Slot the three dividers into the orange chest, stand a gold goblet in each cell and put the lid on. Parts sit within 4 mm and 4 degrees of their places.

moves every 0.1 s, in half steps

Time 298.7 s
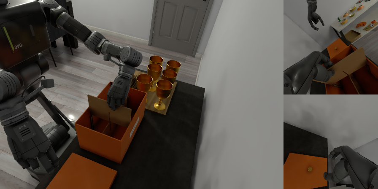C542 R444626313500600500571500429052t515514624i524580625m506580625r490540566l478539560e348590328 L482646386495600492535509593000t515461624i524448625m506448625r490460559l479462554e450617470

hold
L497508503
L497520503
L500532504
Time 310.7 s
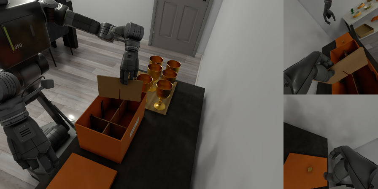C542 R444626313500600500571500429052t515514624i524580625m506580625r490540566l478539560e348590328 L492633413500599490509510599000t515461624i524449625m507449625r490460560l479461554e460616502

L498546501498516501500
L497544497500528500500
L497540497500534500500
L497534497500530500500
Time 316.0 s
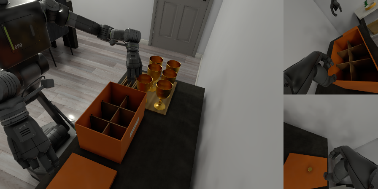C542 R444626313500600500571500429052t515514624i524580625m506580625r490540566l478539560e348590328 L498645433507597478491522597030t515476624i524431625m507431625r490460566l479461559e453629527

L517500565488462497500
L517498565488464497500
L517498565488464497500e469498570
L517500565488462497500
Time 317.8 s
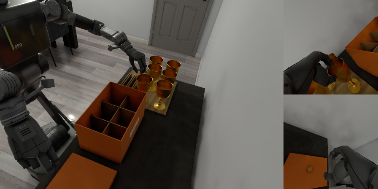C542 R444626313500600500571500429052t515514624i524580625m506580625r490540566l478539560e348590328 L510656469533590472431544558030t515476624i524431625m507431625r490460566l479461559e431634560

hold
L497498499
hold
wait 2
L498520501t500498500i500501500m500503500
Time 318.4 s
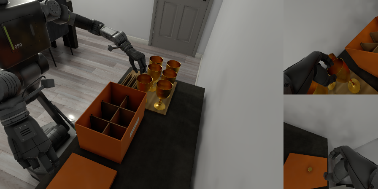C542 R444626313500600500571500429052t515514624i524580625m506580625r490540566l478539560e348590328 L510656469534590472431544558029t515476624i524431625m507431625r490460566l479461559e431635559

L497540499t500496500i500504500m500505500
L497550499498500501500m500505500
L498538501t500496500i500504500m500505500
L498526501t500497500i500504500m500505500
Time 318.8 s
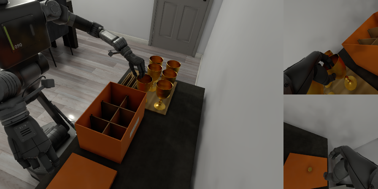C542 R444626313500600500571500429052t515514624i524580625m506580625r490540566l478539560e348590328 L510665469533590471431544558019t515471624i524436625m507438625r490460566l479461559e430638559

L498514501t500497501m500505500
Lt500497500i500504500m500505499
Lt500496500i500504500m500506500
Lt500495500i500504500m500505500
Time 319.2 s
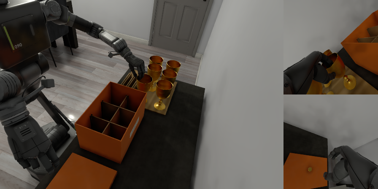C542 R444626313500600500571500429052t515514624i524580625m506580625r490540566l478539560e348590328 L510666468533590471431544558009t515467624i524441625m507444625r490460566l479461559e429639558

Lt500496500i500504500m500505500
Lt500495500i500504500m500504500
Lt500495500i500504500m500501500
Lt500499500i500505500
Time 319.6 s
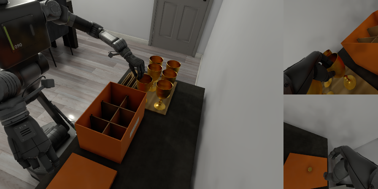C542 R444626313500600500571500429052t515514624i524580625m506580625r490540566l478539560e348590328 L510666468533590471431544558002t515463625i524445625m507447626r490460566l479461559e429639558

Lt500501499i500505500
Lt501484494i498506497m499509495r500499499l500499499
Lt503471488i497510495m498515493r500500497l500500498
Lt504469486i497510494m498515492l501500497
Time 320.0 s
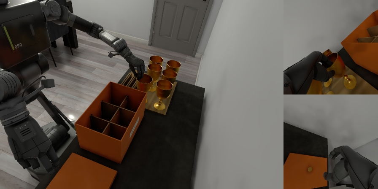C542 R444626313500600500571500429052t515514624i524580625m506580625r490540566l478539560e348590328 L510666469533590471431544558000t515460624i523447625m508447626r490460564l479461558e429639558

Ll501501496
L496498502499500498500t503473487m497516490
hold
Lm497516491
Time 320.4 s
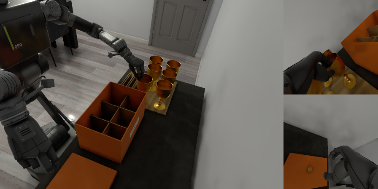C542 R444626313500600500571500429052t515514624i524580625m506580625r490540566l478539560e348590328 L509666469534590471431544558000t515460624i523447625m505448625r490460563l479462555e429639558

L500496500
Lt503474488
hold
hold
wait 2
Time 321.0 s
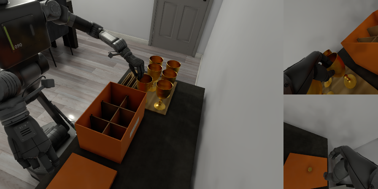C542 R444626313500600500571500429052t515514624i524580625m506580625r490540566l478539560e348590328 L510666468533590471431544558000t515460624i523447625m507447626r490460563l479462555e429639558

L496478502
L498456501
L498432501
L498418501
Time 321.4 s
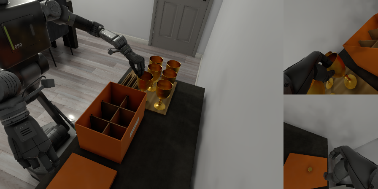C542 R444626313500600500571500429052t515514624i524580625m506580625r490540566l478539560e348590328 L510661469533590471431544558000t515460624i523447625m507448626r490460563l479462555e430636559

L498400501
L497388499
L494382492500502500500
L492382482500504500500
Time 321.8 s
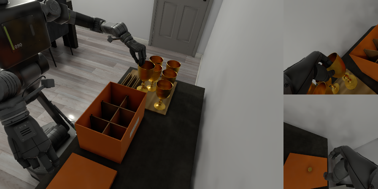C542 R444626314500600500571500429052t515514624i524580625m506580625r490540566l478539560e348590328 L510640468533590471431544558000t515460624i523447625m507448626r490460563l479462555e435629559

L484390463499506498500
L479402446499508498500
L473420427499510498500
L468436411500514500500
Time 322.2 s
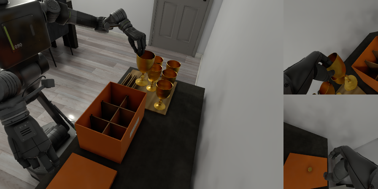C542 R444626314500600500571500429052t515514624i524580625m506580625r490540566l478539560e348590328 L507622460532590470434544561000t515460624i523447625m507448626r490460563l479462555e445626550

L464460400500516500500
L461476395499516498500
L461490395499516498500
L460494393499516498500
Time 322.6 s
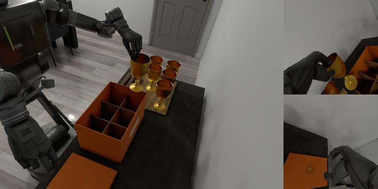C542 R444626313500600500571500429052t515514624i524580625m506580625r490540566l478539560e348590328 L499615437529590467442544568000t515460624i523447625m507448626r490460563l479462555e453626533

L461496395499516498500
L461496395499516498500
L461496395499516498500
L461496395500516500500
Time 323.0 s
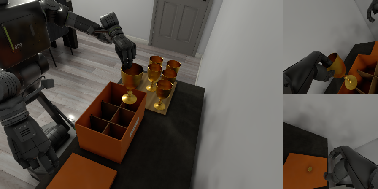C542 R444626313500600500571500429052t515514624i524580625m506580625r490540566l478539560e348590328 L492615416525590464450544575000t515460624i523447625m507448626r490460563l479462555e456626515

L463496394499516498500
L464496396499516498500
L463500398499514498500e497486418
L463504405499512498500
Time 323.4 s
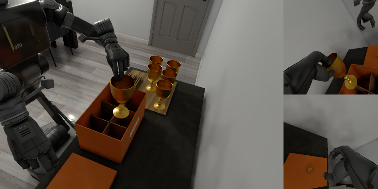C542 R444626313500600500571500429052t515514624i524580625m506580625r490540566l478539560e348590328 L485615394522590463458543580000t515460624i523447625m507447626r490460563l479462555e456624498

L471506423497510499500
L479504446498508501500
L489502474
hold
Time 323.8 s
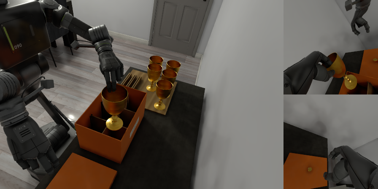C542 R444626313500600500571500429052t515514624i524580625m506580625r490540566l478539560e348590328 L480617381519590462463543582000t516460624i523447625m507447626r490460563l479462555e455623488

hold
hold
hold
hold
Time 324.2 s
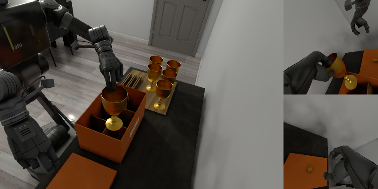C542 R444626313500600500571500429052t515514624i524580625m506580625r490540566l478539560e348590328 L480617381520590461463543582000t516460624i523447625m507448626r490460563l479462555e455623488

hold
hold
hold
L498522505499500498500
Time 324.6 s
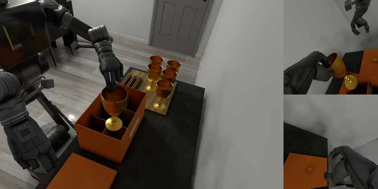C542 R444626313500600500571500429052t515514624i524580625m506580625r490540566l478539560e348590328 L480617381519590461463543582000t516460624i523447625m507448626r490460563l479462555e455623488

L498552505498500496500
L499582503
L499592503497500497500
L499604503
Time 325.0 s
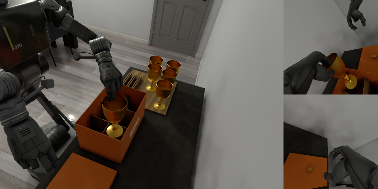C542 R444626313500600500571500429052t515514624i524580625m506580625r490540566l478539560e348590328 L480631381521590461463544582000t516460624i523447625m507448626r490460563l479462555e452632491

L497608503
L499602503
L500592504
L500580504
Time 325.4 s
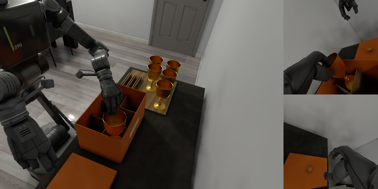C542 R444626313500600500571500429052t515514624i524580625m506580625r490540566l478539560e348590328 L480652381521589460464545582000t516460624i523447625m507448626r490460563l479462555e446642494

L497568503
L497558503e487518506
L499546503
L500526504
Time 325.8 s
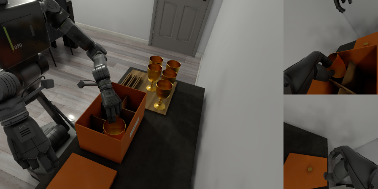C542 R444626313500600500571500429052t515514624i524580625m506580625r490540566l478539560e348590328 L480665381521589460464545582000t516460624i523447625m507448626r490460563l479462555e443646496

L499508503
hold
hold
hold
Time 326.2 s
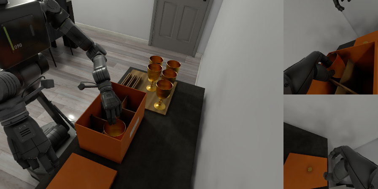C542 R444626313500600500571500429052t515514624i524580625m506580625r490540566l478539560e348590328 L480667381521589460464545582000t516460624i523447625m507448626r490460563l479462555e443647496

hold
L500500500
L500504500
L500504500
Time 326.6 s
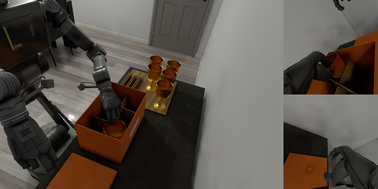C542 R444626313500600500571500429052t515514624i524580625m506580625r490540566l478539560e348590328 L480667381521589460463545582000t516460624i523447625m507448626r490460563l479462555e443647495

hold
hold
hold
Lt497509500i501492501m502492500
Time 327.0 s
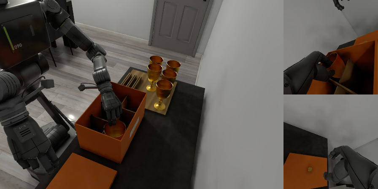C542 R444626313500600500571500429052t515514624i524580625m506580625r490540566l478539560e348590328 L480668381521589460463545582000t516460624i523447625m507448626r490460563l479462555e443647495

Lt497514499i500492501
Lt498513498i499492500m502492499
L499500503t499512499i500492500m501492500
Lt499501501i500497500m498496501
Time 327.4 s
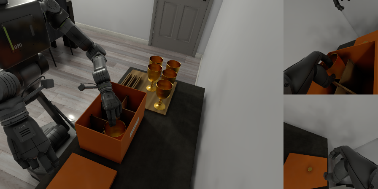C542 R444626313500600500571500429052t515514624i524580625m506580625r490540566l478539560e348590328 L480667381522589460464545581021t513474622i523438625m509438625r490460563l479462555e443647495

L499500503t499497502i499499501m497498501
Lt500494501i498501500m496501500
hold
Lt500498500
hold
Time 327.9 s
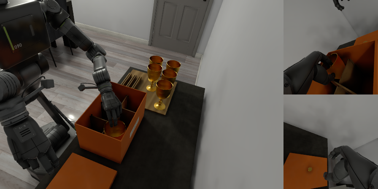C542 R444626313500600500571500429052t515514624i524580625m506580625r490540566l478539560e348590328 L480668380522589460464545581018t513470624i521437625m505437626r490460563l479462555e442647495

hold
L499472503t503506501i502494501m502494500r500500502l500500503
L500444504
L503412507i502496500
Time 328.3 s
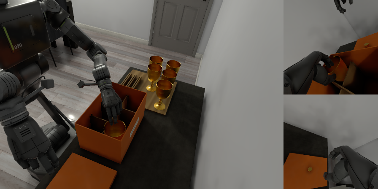C542 R444626313500600500571500429052t515514624i524580625m506580625r490540566l478539560e348590328 L480661381522589460464545581028t515474625i523432626m506432626r491460565l479462557e444646495

L509402516r500499501l500500501
L525410537500498500500l500500501
L545436563501494502500
L560466583501492502500l500499501
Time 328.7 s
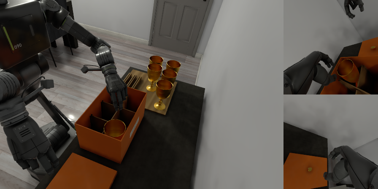C542 R444626313500600500571500429052t515514624i524580625m506580625r490540566l478539560e348590328 L487646389522589461461545580029t515475625i524431625m507431626r491460566l479462558e449639499

L566486592498492501500
L567496595498492501500l500499501
L566498593501492502500
L566498592501492502500
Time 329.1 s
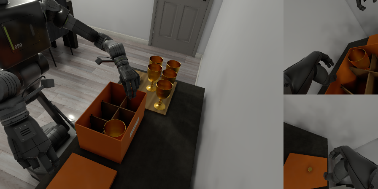C542 R444626313500600500571500429052t515514624i524580625m506580625r490540566l478539560e348590328 L500645407524589462457545578029t515475625i524431625m507431626r491459566l479461559e451637513

L568498593500490500500
L568500593500490500500e503478562
L568498593500492500500
L568498593501492502500
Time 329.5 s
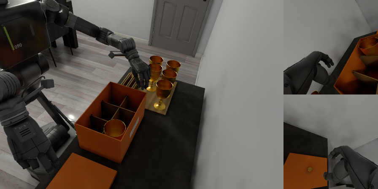C542 R444626313500600500571500429052t515514624i524580625m506580625r490540566l478539560e348590328 L514645425526590463452545575029t515475625i524431625m507431626r491459566l479461559e452633525

L566496593499492503500
L566498592498490501500
L566498592500490500500
L566498592500492500500
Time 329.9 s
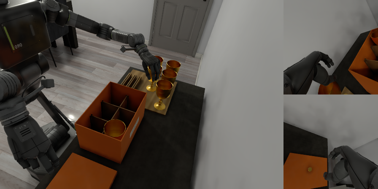C542 R444626313500600500571500429052t515514624i524580625m506580625r490540566l478539560e348590328 L527645443527590465447544572029t515475625i524431625m507431626r491459566l479461559e451629534

L566500592501492502500
L560520583501492502500
L551540572500492500500
L531552546
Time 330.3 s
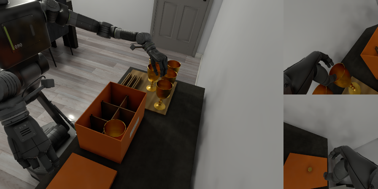C542 R444626313500600500571500429052t515514624i524580625m506580625r490540566l478539560e348590328 L539650459528590466443544569029t515475625i524431625m507431626r491459566l479461559e450628537

L513546520
L502530504
hold
hold
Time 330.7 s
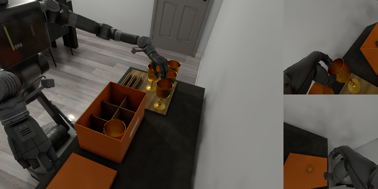C542 R444626313500600500571500429052t515514624i524580625m506580625r490540566l478539560e348590328 L540656460528590466443544569029t515475625i524431625m507431626r491459566l479461559e449630536

hold
hold
L496520500t500496500i500503500m500504500
L495540498501500502500t500494500i500505500m500506500
L495550498t500494500i500505500m500506500
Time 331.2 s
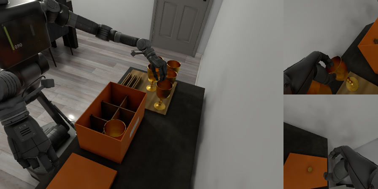C542 R444626313500600500571500429052t515514624i524580625m506580625r490540566l478539560e348590328 L540660460528590466443544569023t515472625i524434625m507434626r491459566l479461559e449632536

L497538499t500494500i500505500m500506500
L498526501t500495500i500505500m500506500
L498514501t500495500i500505500m500506500
L498504501t499494500i500505500m500506500
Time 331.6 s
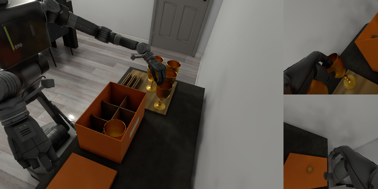C542 R444626313500600500571500429052t515514624i524580625m506580625r490540566l478539560e348590328 L540666460527590466442543569008t516465625i524441625m507443626r491459566l479461559e448634534

Lt499494500i500505500m500506500
L498498501t500494500i500505500m500506500
Lt500499499i500506500m500502499
Lt501490497i499504499m499506497
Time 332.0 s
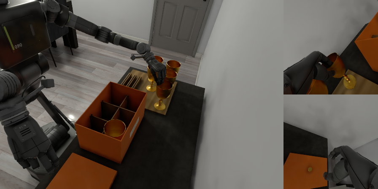C542 R444626313500600500571500429052t515514624i524580625m506580625r490540566l478539560e348590328 L540666460527590466442543569001t515463625i524446626m507446626r491459566l479461559e448635534

Lt503474489i497511495m498512493r499500498l500500498
Lt505461479i496516491m498519489r499500497
Lt506459476i496518490m498521487l501500497
Lm499522486r500500497
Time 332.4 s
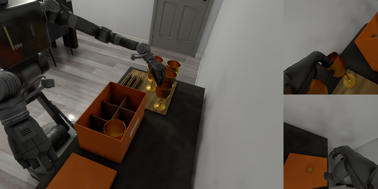C542 R444626313500600500571500429052t515514624i524580625m506580625r490540566l478539560e348590328 L540667460527590467442543569000t515459624i524447625m506446626r490460563l479461557e448635534

Lr500500497l501499498
Li496518491l501499498
Lt506462477r500499497l500500498
Ll500500498
L497494499
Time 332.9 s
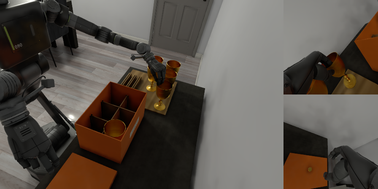C542 R444626313500600500571500429052t515514624i524580625m506580625r490540566l478539560e348590328 L540667460527590467442543569000t514458624i523446625m506446626r490459559l479460554e448635534

L497492499t506462478r500499497l500499498
hold
hold
Lr500499499l500499499
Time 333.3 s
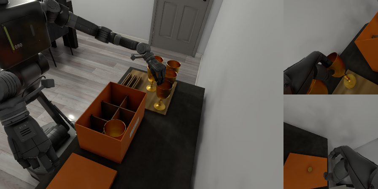C542 R444626313500600500571500429052t515514624i524580625m506580625r490540566l478539560e348590328 L539666459527590467442543569000t514458624i523446625m506446626r490458557l478459552e448634534

hold
Ll502503503
Ll502503503
hold
Ll501501501
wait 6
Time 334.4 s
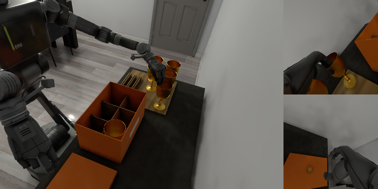C542 R444626313500600500571500429052t515514624i524580625m506580625r490540566l478539560e348590328 L539666459527590467442543569000t514458624i523446625m506446626r490457556l480462554e448634534

L496476502
L496454502
L499430503e511470515
L498416501
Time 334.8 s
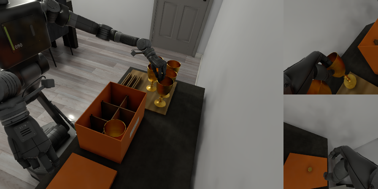C542 R444626313500600500571500429052t515514624i524580625m506580625r490540566l478539560e348590328 L539659459527590467442543569000t514458624i523446625m506446626r490457556l480462554e449632536

L497398499
L495386498
L488382492
L479382483499502498500
